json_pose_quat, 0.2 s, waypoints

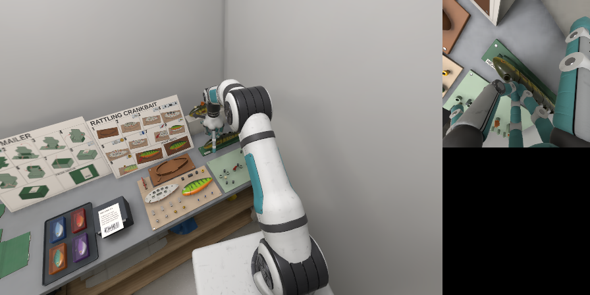R 721 27 80, 0 0 -100, 9 -100 0, 0, tips 0 -7 146, 112 -36 130, 5 4 149, -5 6 148, -110 -36 132. Base. Camera 17 167 814, 63 -16 -76, -25 -97 0
{"arm": {"position": [0.721, 0.027, 0.080], "rotation": [0.001, 0.999, 0.045, 0.001], "gripper": 0.000, "thumb": [0.000, -0.007, 0.146], "index": [0.112, -0.036, 0.130], "middle": [0.005, 0.004, 0.149], "ring": [-0.005, 0.006, 0.148], "little": [-0.110, -0.036, 0.132]}, "base": [0.000, 0.000, 0.000]}

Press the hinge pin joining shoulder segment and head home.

{"arm": {"position": [0.718, 0.027, 0.061], "rotation": [0.001, 0.999, 0.045, -0.002], "thumb": [0.000, -0.002, 0.143], "index": [0.111, -0.036, 0.131], "middle": [-0.001, -0.001, 0.146], "ring": [-0.001, 0.002, 0.144], "little": [-0.111, -0.036, 0.131]}}
